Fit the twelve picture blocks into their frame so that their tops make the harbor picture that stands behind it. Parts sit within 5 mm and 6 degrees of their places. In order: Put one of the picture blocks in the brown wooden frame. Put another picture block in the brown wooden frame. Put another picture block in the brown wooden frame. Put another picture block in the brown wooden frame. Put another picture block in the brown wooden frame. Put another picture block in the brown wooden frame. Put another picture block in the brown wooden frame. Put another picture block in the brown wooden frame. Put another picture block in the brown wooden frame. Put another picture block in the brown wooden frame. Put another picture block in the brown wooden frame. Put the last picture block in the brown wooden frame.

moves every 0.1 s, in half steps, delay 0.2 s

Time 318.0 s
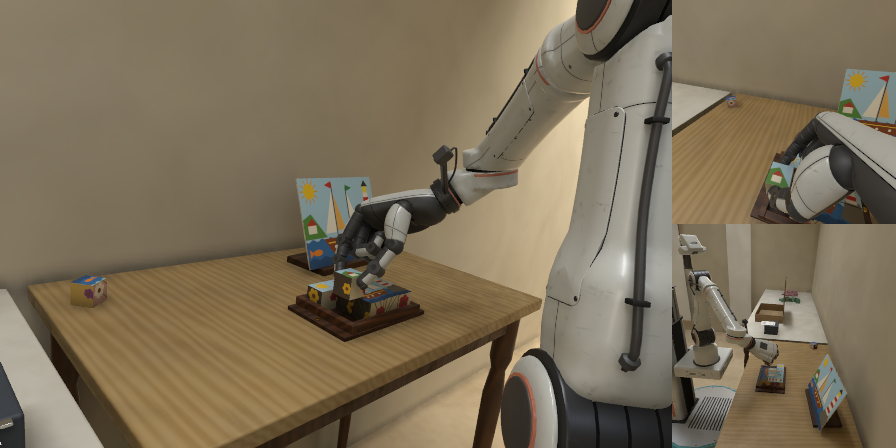C512 R516561441461585464432500573018t522540676i522595678m509564589r486561580l469560572e561468349

R506530501
R507522505
R507516505
R507512505
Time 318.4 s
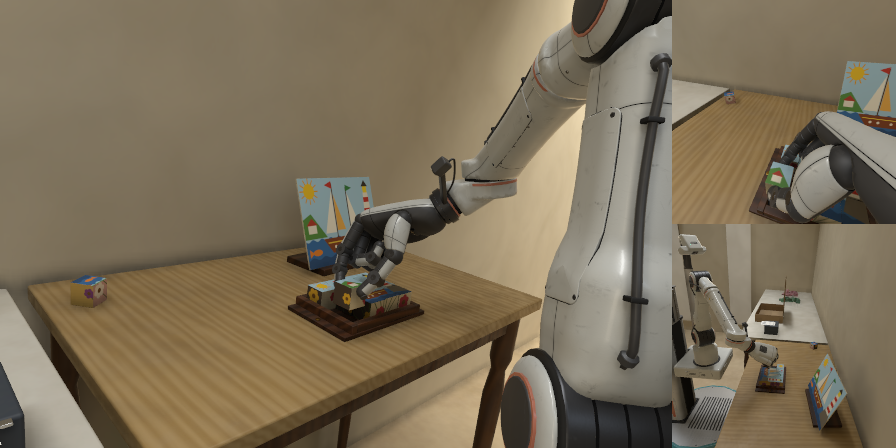C512 R517567441461585464432501574018t522540676i522595678m509564589r486561580l469560572e561468351

R504510502
R502514499
R499518498
R500518500
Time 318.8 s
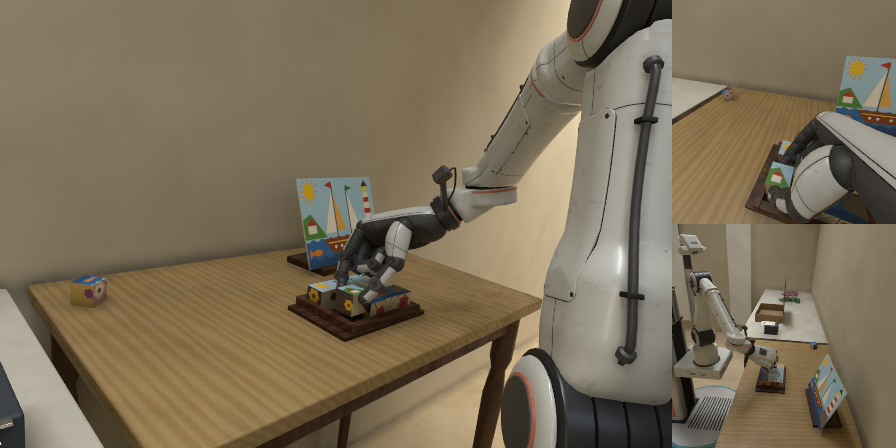C512 R518570442461585464432501574018t522540676i522595678m509564589r486561580l469560572e561469354

R500514500
R502512499t501516496i502483496
Rt500506499i500494499
Rt500499500i500501500
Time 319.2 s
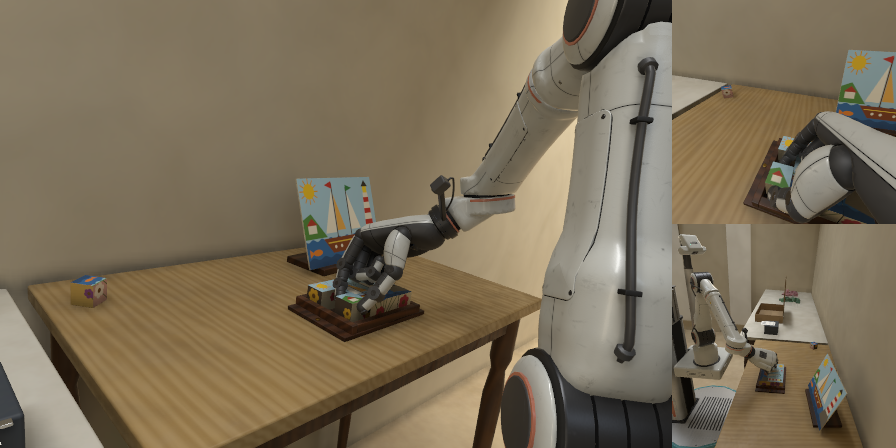C512 R518574442461585464432501574018t522540676i522595678m509564589r486561580l469560572e561469356

Rt500499500i500501500
Rt500499500i500502500
Rt500498500i500502500
Rt500493500i500505500m500499502r500499502l500499502
Rt500493500i500505500m500499508r500500505
Ri500502500m500497511r500499506l500499506
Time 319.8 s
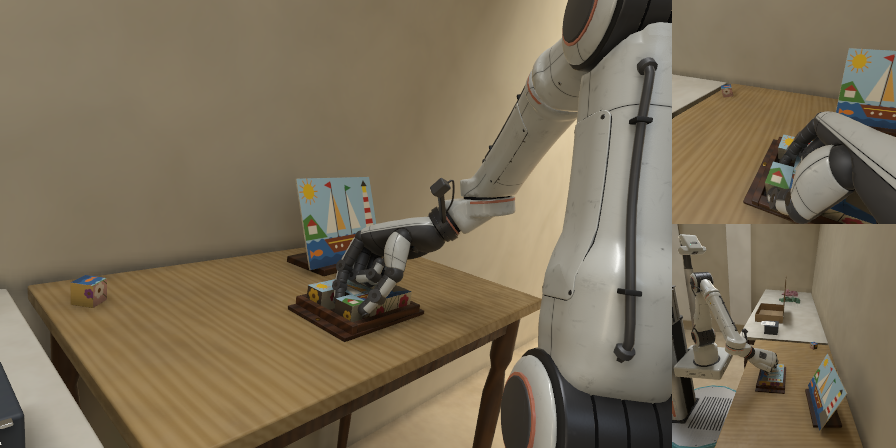C512 R518574442461585464432501574022t521537677i521598678m509564589r486561580l469560572e561469356

Rm500498510r500499504l501497509
R499498498501500502500m499500507r500496506
R502496499509500508500m499500503r500497505l501499505
R505492496518500516500m500501503r500498505
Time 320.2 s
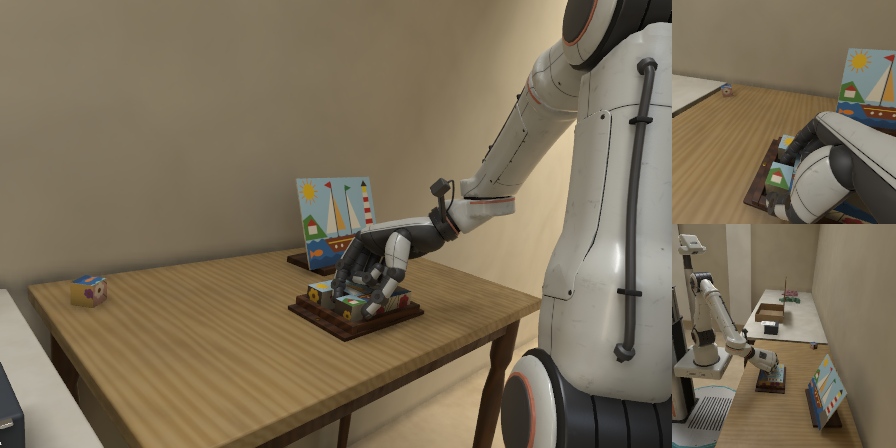C512 R518574442461585464432501574029t521531677i521602678m509561600r486560586l469557579e561469356

R507490492523500522500l501500502
R507490492526500526500r500500503
R505492496524500524500
R498494501520500522500
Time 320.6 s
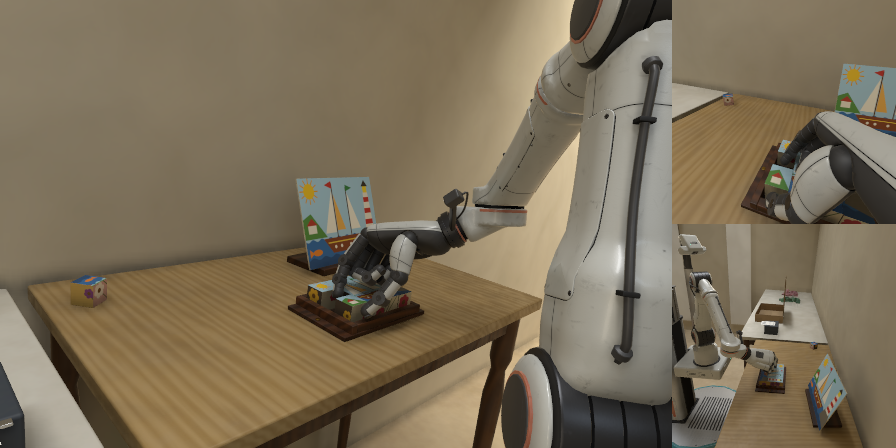C512 R518572442451583476433482572030t521530677i522602678m509562605r486557592l470556584e562469353

R489496512511500514500
R479498519
R476500522
R479500522
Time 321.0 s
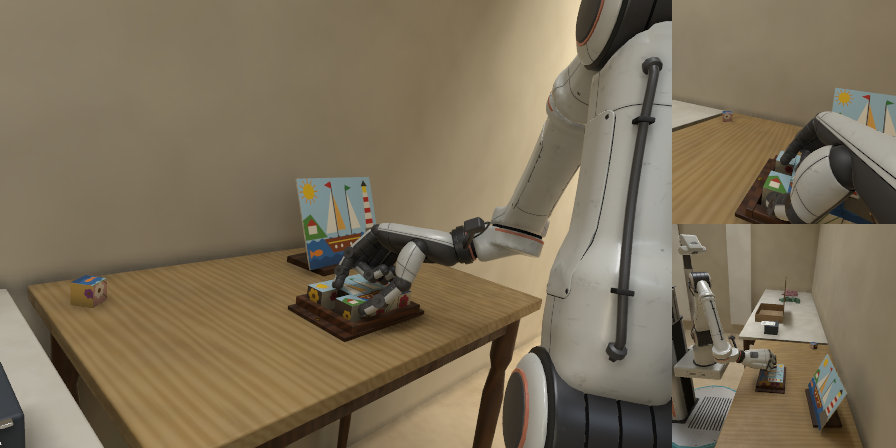C512 R516571444440579487437464569030t521530677i522602678m509562605r486557594l470556585e563469356

R485498517
R489500512t499501500
R497500500
R503498495
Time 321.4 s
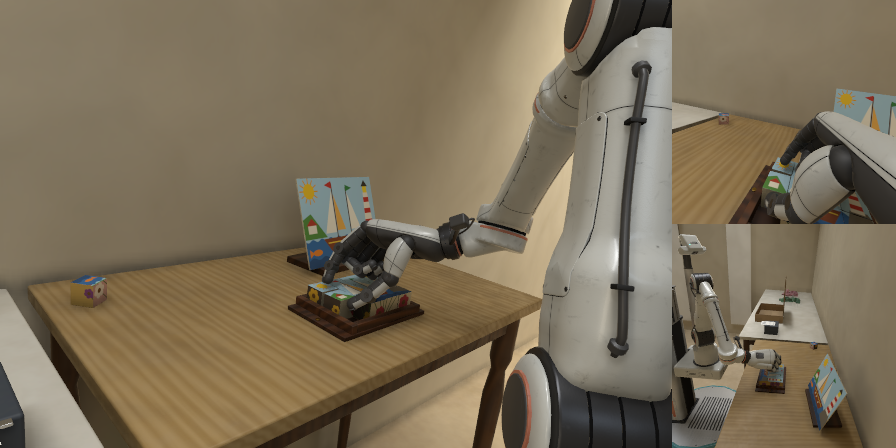C512 R513571448441579486437465569030t522530677i522602678m509562605r486557594l470556585e563470359

hold
hold
R502500499
hold
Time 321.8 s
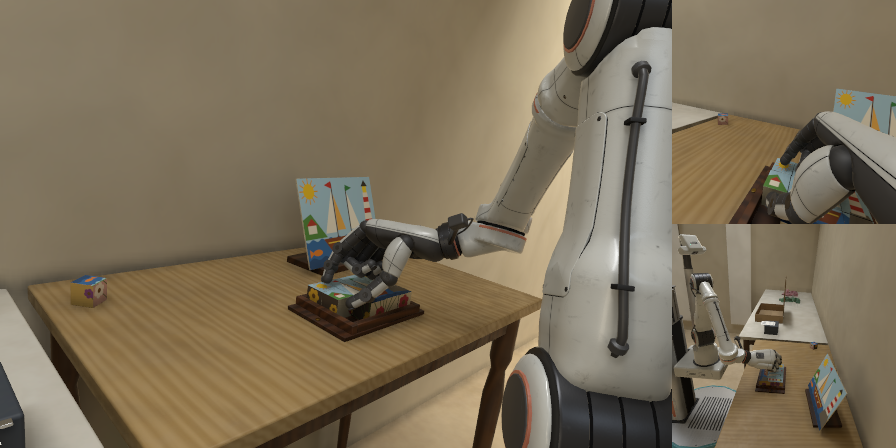C512 R513571448440579486437464569029t521531677i522602678m509562605r486557594l470556585e563470359

hold
Rt500499500
R499492498503500500500
R500476497507500499500
R499462496509500498500t500495500i500505500
R495454497512500498500t500494500i500506500
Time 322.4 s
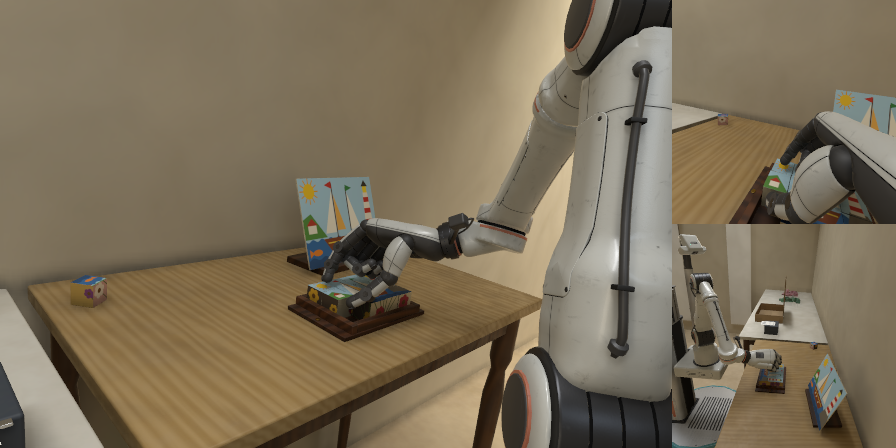C512 R513570448440579487437464569029t521531677i522602678m509562605r486557594l470556585e563470358

R481460495510506500500
R461474493501512502500
R437488492495518504500
R413492491494524505500
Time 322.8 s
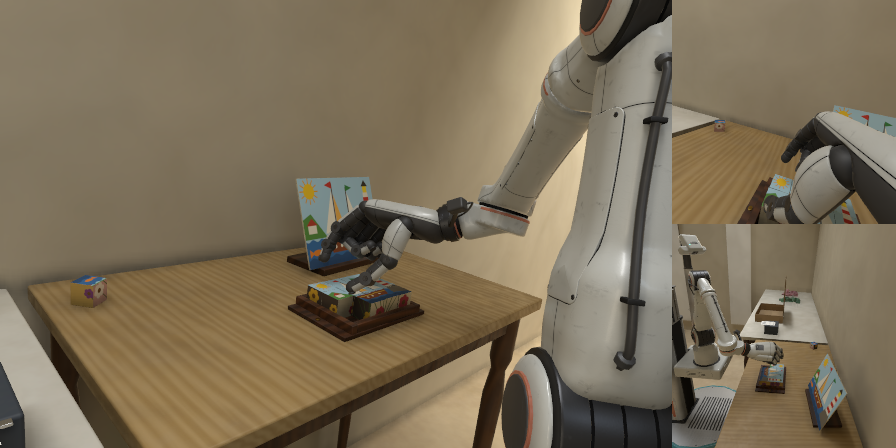C512 R510562448441580494439460568038t521525677i522608678m509562605r486557594l470556585e561468349

R400492488491528505500
R393492486490528503500
R392494487490526503500
R389496487487524503500
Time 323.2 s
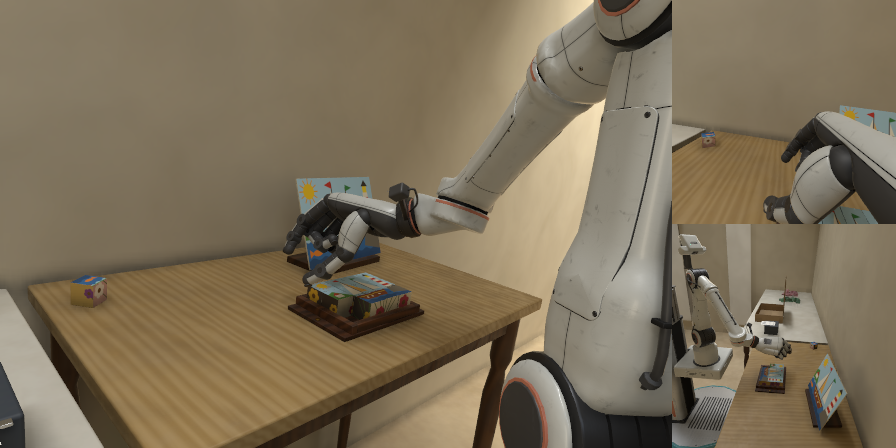C512 R488560446438578500455464582038t521525677i522608678m509562605r486557594l470556585e560467337

R392500487484524503500
R390502488483524501500
R392504490482524499500
R392504490480524498500
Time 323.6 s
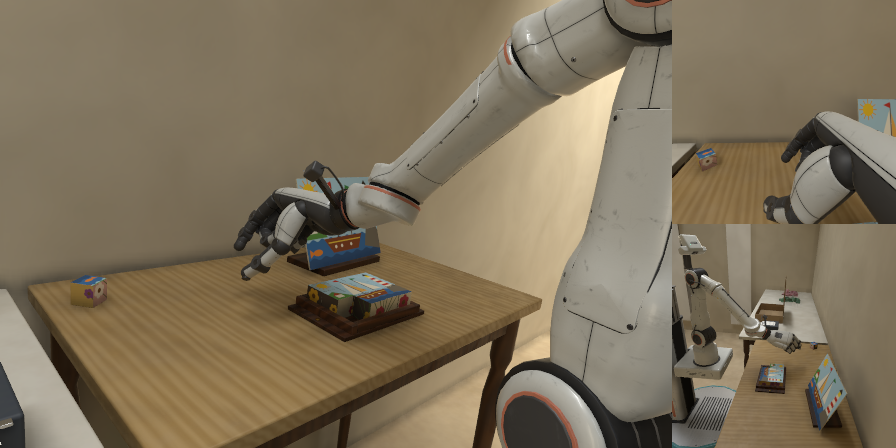C512 R466560444437578502469473591038t521525677i522608678m509562605r486557594l470556585e560467336

R394504490478524498500
R398506492478526498500
R403504494478526498500
R407502493478524498500
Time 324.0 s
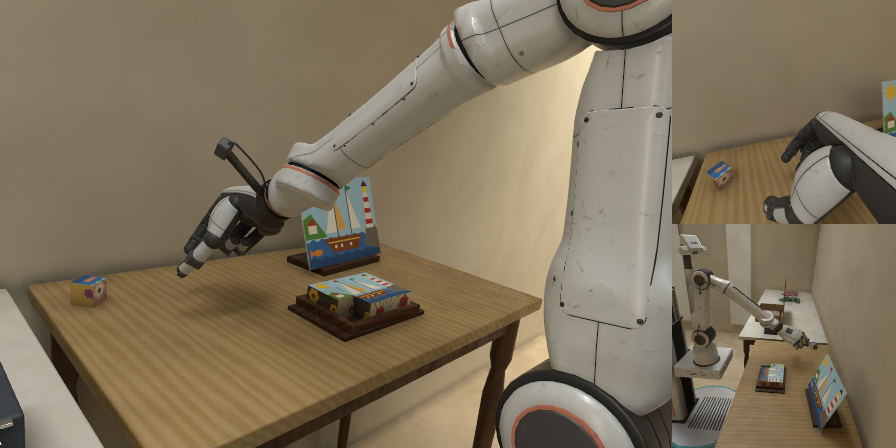C512 R443562442439579500486489598038t521525677i522608678m509562605r486557594l470556585e554467343

R411502492478524498500
R421504494480522498500
R437504495484518500500
R458504495489514499500
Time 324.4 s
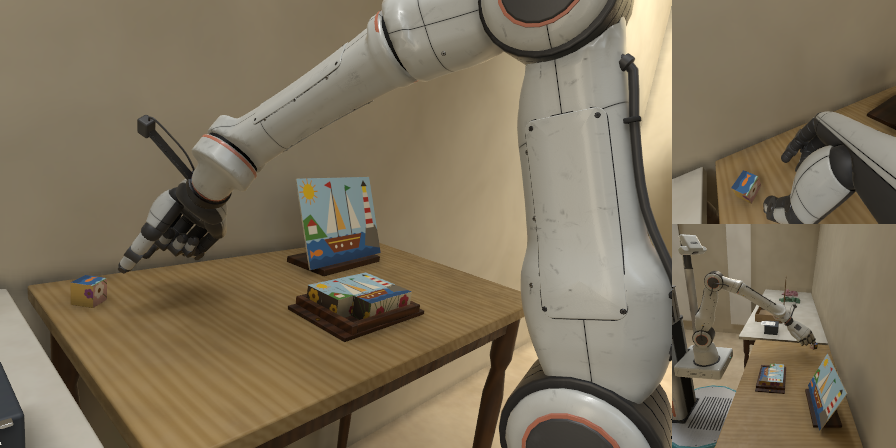C512 R423563440440580498504506600038t521525677i522608678m509562605r486557594l470556585e541470351

R479500499493508501500
hold
R503496500
hold
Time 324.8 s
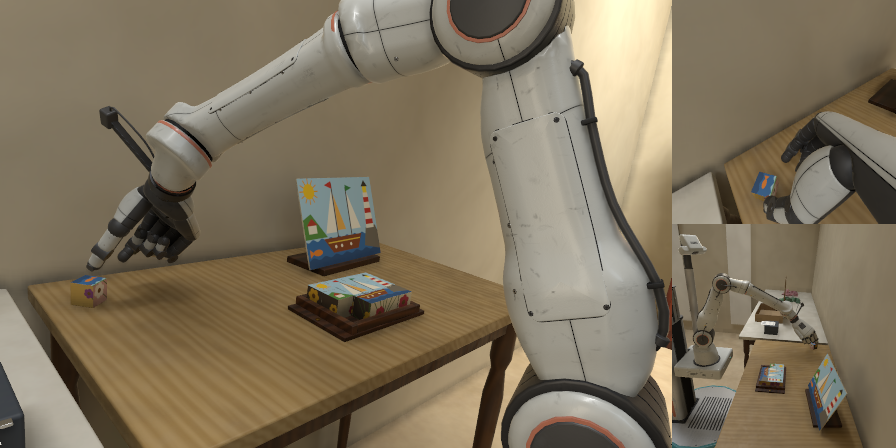C512 R415564439441580496513514598038t521525677i522608678m509562605r486557594l470556585e532473355

hold
hold
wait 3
R489516499
R476536499t500503500i500497500
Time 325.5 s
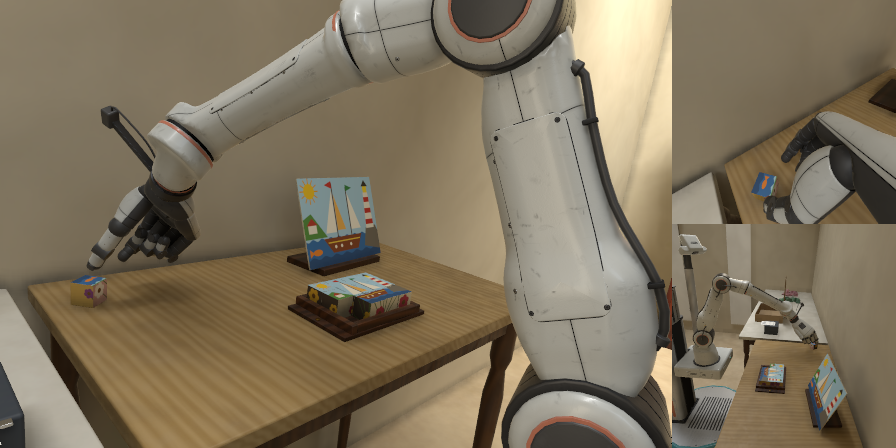C512 R415564439440580496513514598038t521525677i522608678m509562605r486557594l470556585e533473355

R469546499500498500500t500506499i500496499r500500499
R470538498t500504500i500498500r499500500
R478530498i500499500
R485520497t500507499i500492499m500500498r500501498l500500498
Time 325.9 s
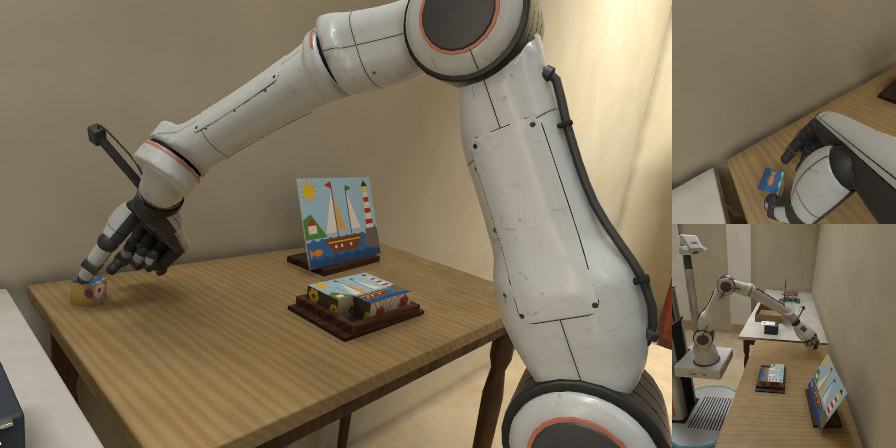C512 R409573439441580496512514598032t521530676i522605678m509562605r486557594l470556585e526477358

R494510499t500501500i500498500m499500500r501500500l500499500
Rt500504500i500496500l501500500
Rt501510498i501490498m500500497r500501497l501501498
Rt500501500i499498500m500500501r499500500l500500501
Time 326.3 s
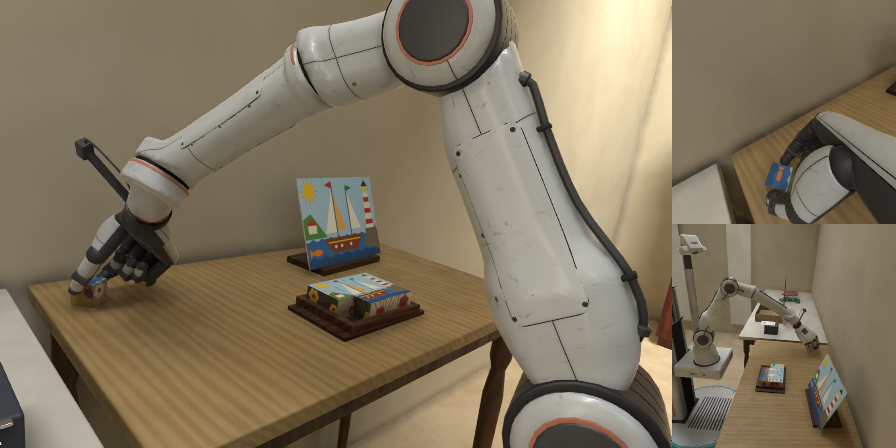C512 R406576439441580496512514598027t521533676i522602678m508562605r486557593l470555584e523478359

Rt500506499i500493499m500500499r499500499l500500499
Rt501513497i501486497m500500496r500501496l500501497
Rt502520495i503480495r500500496l501501496
R502496499i502482495m500500495r500500496l501501496
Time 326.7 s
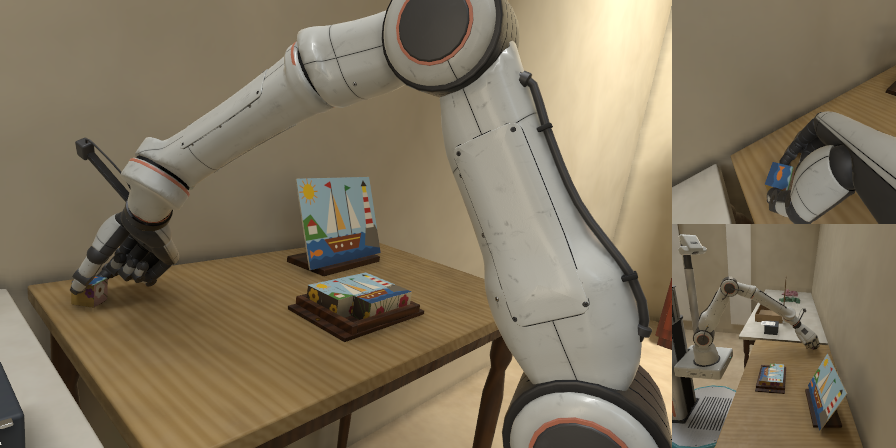C512 R406576439441580496512514598019t522538676i522596677m509562602r486557591l470556582e523478359

R504482499501500502500t501519496i502481495m500500496r500501496l501501497
R507464499504498505500m500500496r500501496l501501497
R517442499509494508500m500500496r500501496l500501497
R527430499513490510500i503480495m500500496r500501496l500501497
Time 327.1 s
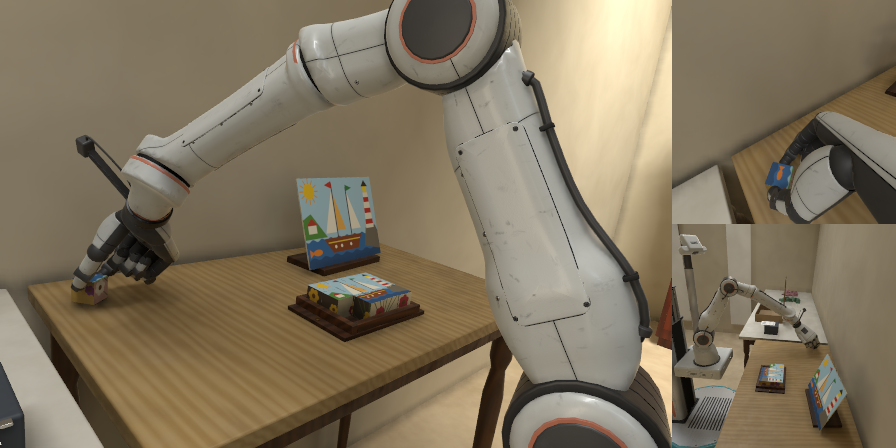C512 R407573439439579497511513599017t522540676i522595677m509562596r486558585l470558577e525477358

R540442499515484509500m500500496r500501496l500501497
R548466500516478507500
R557484500515476506500m500502498r499502498l500501498
R561490500514474504500
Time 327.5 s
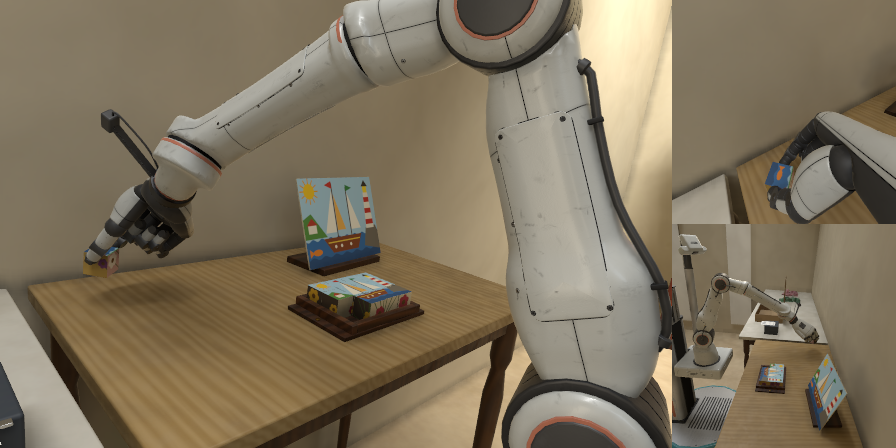C512 R413562439435576498502504600017t522539676i522595678m509562591r486559581l469559574e534473354

R561494500514474504500
R560494501514476504500
R560494498513476503500
R559494496510476502500
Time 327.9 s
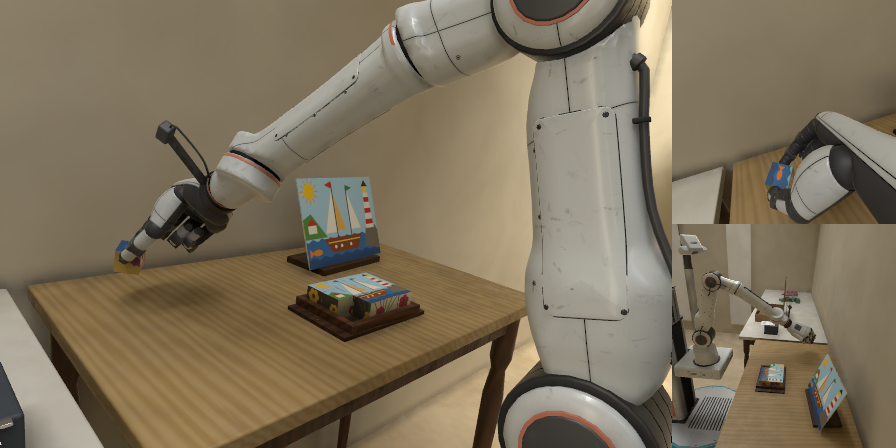C512 R427559439433574494481490598018t521539676i522595678m509564590r486560580l469560572e546469349

R560496498508476501500
R561496502508474501500
R558496502508474501500
R560496501507476502500
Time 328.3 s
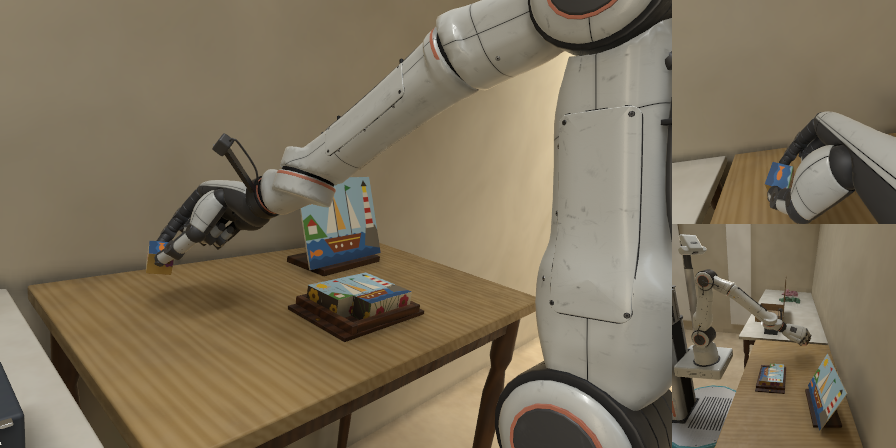C512 R439558438434574488463482591018t522539676i522595678m509564590r486560580l469560572e552468347

R558494502506476501500
R557496503506474498500
R557496503506472498500
R558496502505470496500
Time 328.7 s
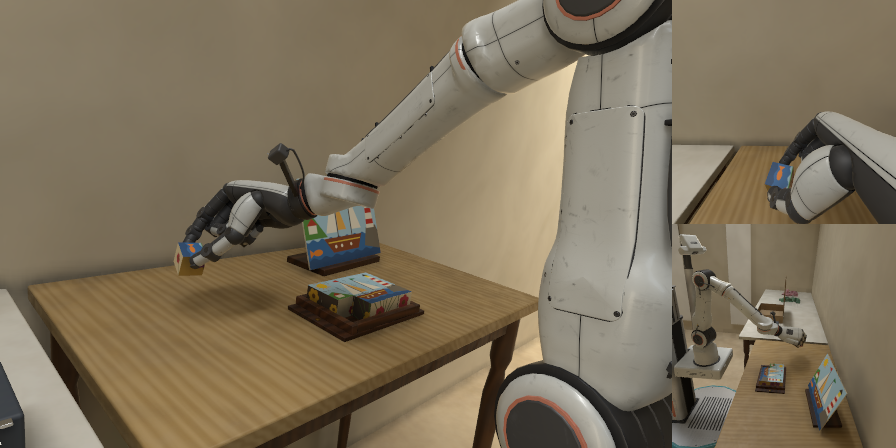C512 R450557438436575481449478583018t521539676i522595678m509564590r486560580l469560572e554468347

R557498503503470495500
R555498505503470495500
R551498505505468493500
R548500505504468492500
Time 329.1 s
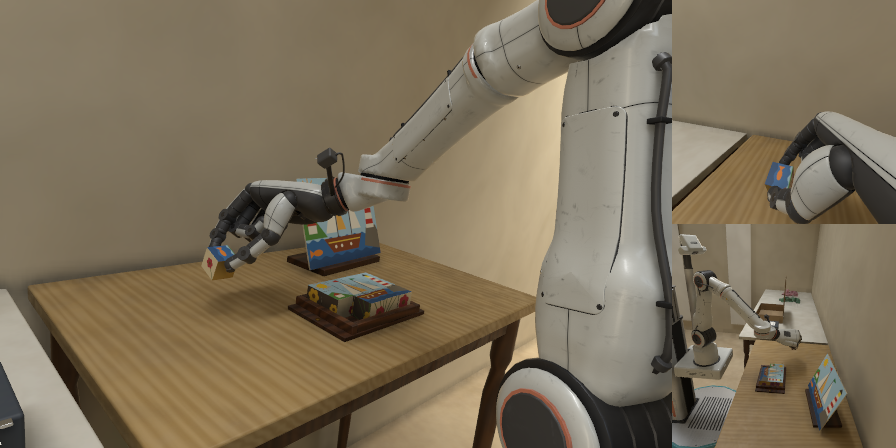C512 R463557438444578471432476569018t521539676i522595678m509564590r486560580l469560572e554468351

R547500504502468490500
R544500503502468490500
R541500503504468489500
R538500503504468489500
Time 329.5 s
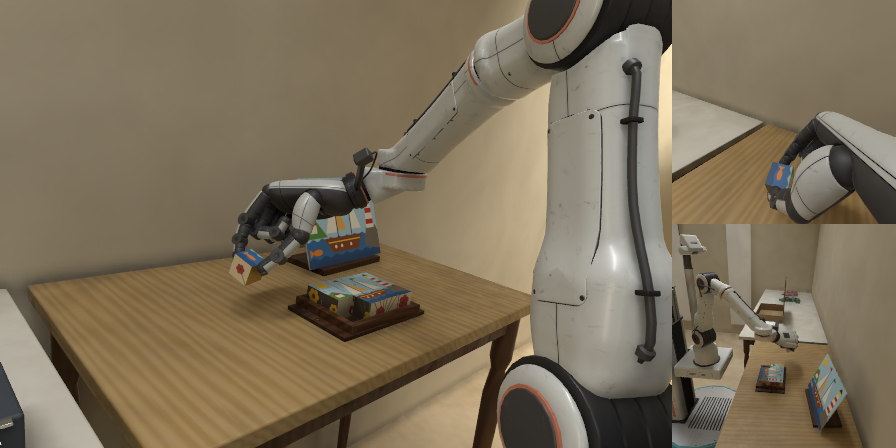C512 R475558438457582462416479551018t521539676i522595678m509564590r486560580l469560572e554470358

R535500502504468489500
R534500504503468487500
R532500502503468487500
R531502501504468486500
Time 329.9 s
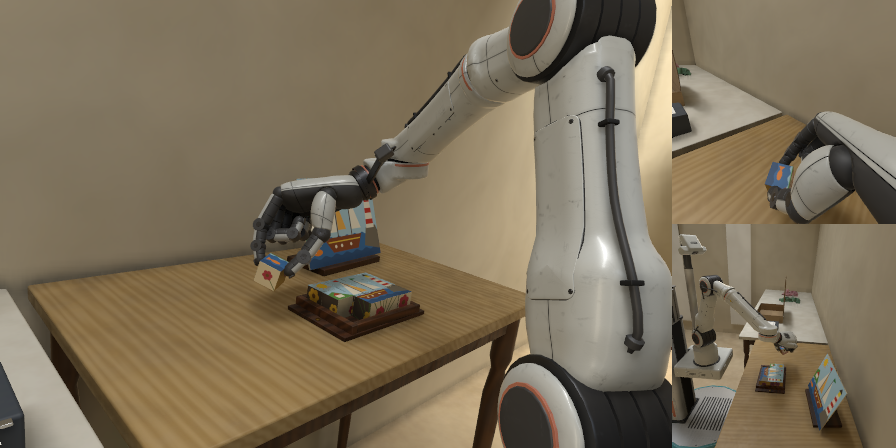C512 R485559437476586456404486526018t521539676i522595678m509564590r486560580l469560572e553473367

R530502499504466486500
R528500500503468485500
R528502500503468485500
R529502497503468485500
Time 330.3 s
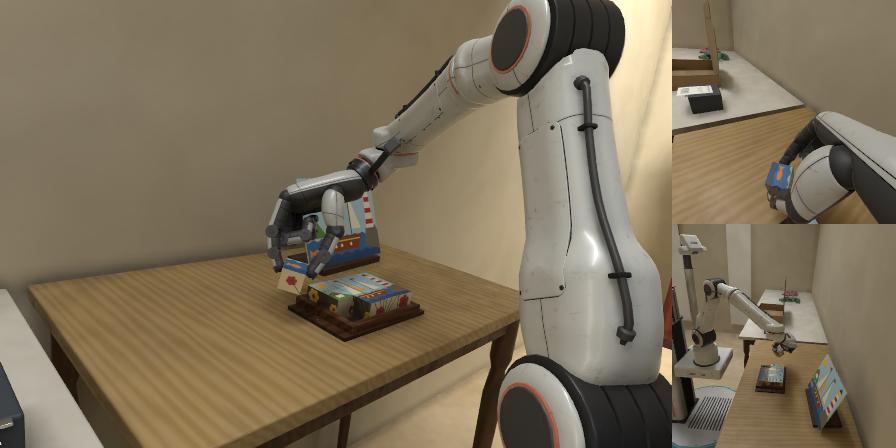C512 R493559437496589455400496502018t521539676i522595678m509564590r486560580l469560572e551476374

R527502496502468483500
R527500496501468482500
R526502497501470482500
R526502497501470482500
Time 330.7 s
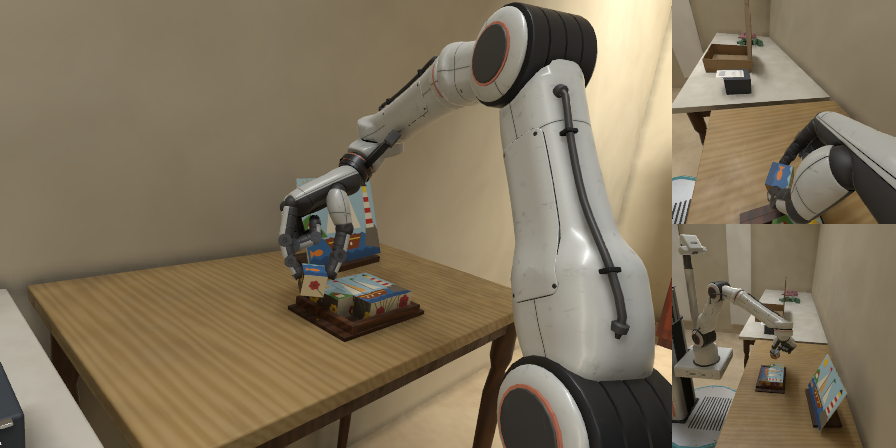C512 R501560437517589459403509478018t522539676i522595678m509564590r486560580l469560572e548479379

R527502496501468482500
R527502496501470482500
R525502496499472480500
R525502496498472481500
